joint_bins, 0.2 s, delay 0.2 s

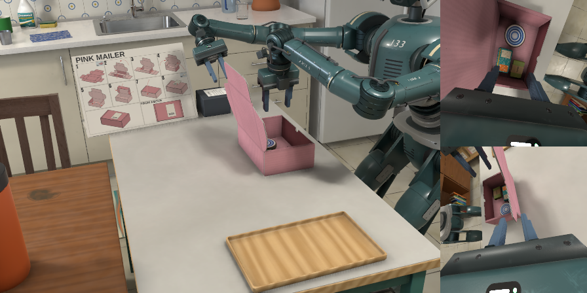R joints 89 24 -56 29 108 -109 -70, 600 -206 1021, -16 70 -69, 98 1 -21, 31. L joints 87 19 -67 82 92 -102 -25, 493 31 989, -4 -21 -98, -100 -3 5, 59. Torso joints 318. Base. Camera 1000 1309 1515, -22 -87 -43, -96 27 -4

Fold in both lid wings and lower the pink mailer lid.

128 128 128 128 128 128 128 72 129 141 143 112 141 123 108 70 128 128 128 128
